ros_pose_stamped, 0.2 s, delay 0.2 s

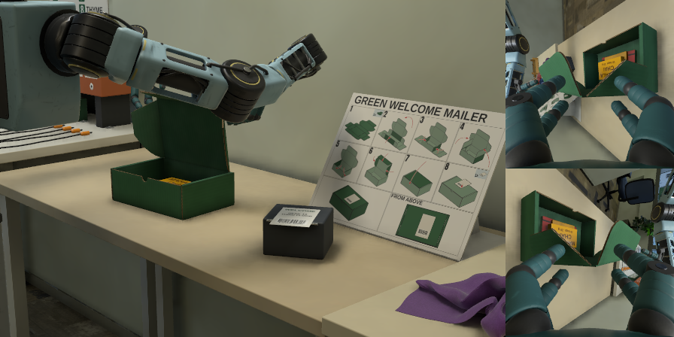R 509 -134 241, -40 73 -55, -7 58 81, 59, tips 19 -38 131, 19 37 131, -19 37 131, -19 -37 131. L 510 135 240, -40 -73 -55, 7 58 -81, 59, tips 19 38 131, 19 -37 131, -19 -37 131, -19 38 131. Base. Camera -772 -1395 524, 71 66 -23, 68 -74 -1
right_pose: {position: {x: 0.5089, y: -0.1341, z: 0.2413}, orientation: {x: 0.122, y: -0.873, z: -0.443, w: 0.166}}
right_gripper: {position: 0.0588}
right_thumb: {thumb_x: 0.0187, thumb_y: -0.0378, thumb_z: 0.1311}
right_index: {index_x: 0.0186, index_y: 0.0372, index_z: 0.1311}
right_middle: {middle_x: -0.0186, middle_y: 0.0373, middle_z: 0.1307}
right_ring: {ring_x: -0.0186, ring_y: -0.0375, ring_z: 0.1312}
left_pose: {position: {x: 0.5098, y: 0.1353, z: 0.2405}, orientation: {x: -0.123, y: -0.872, z: 0.443, w: 0.167}}
left_gripper: {position: 0.0589}
left_thumb: {thumb_x: 0.0185, thumb_y: 0.0377, thumb_z: 0.1312}
left_index: {index_x: 0.0186, index_y: -0.0374, index_z: 0.1309}
left_middle: {middle_x: -0.0186, middle_y: -0.0371, middle_z: 0.1310}
left_ring: {ring_x: -0.0186, ring_y: 0.0378, ring_z: 0.1313}
base: {forward: 0.0000, left: 0.0000, turn_left: 0.000}

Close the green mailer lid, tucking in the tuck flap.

right_pose: {position: {x: 0.5085, y: -0.0923, z: 0.2311}, orientation: {x: 0.126, y: -0.920, z: -0.322, w: 0.186}}
right_thumb: {thumb_x: 0.0187, thumb_y: -0.0383, thumb_z: 0.1314}
right_index: {index_x: 0.0186, index_y: 0.0371, index_z: 0.1311}
right_middle: {middle_x: -0.0186, middle_y: 0.0375, middle_z: 0.1307}
right_ring: {ring_x: -0.0186, ring_y: -0.0381, ring_z: 0.1310}
left_pose: {position: {x: 0.5092, y: 0.0934, z: 0.2303}, orientation: {x: -0.127, y: -0.919, z: 0.323, w: 0.188}}
left_gripper: {position: 0.0593}
left_thumb: {thumb_x: 0.0185, thumb_y: 0.0384, thumb_z: 0.1311}
left_index: {index_x: 0.0186, index_y: -0.0375, index_z: 0.1308}
left_middle: {middle_x: -0.0186, middle_y: -0.0373, middle_z: 0.1310}
base: {forward: 0.0001, left: 0.0000, turn_left: 0.000}
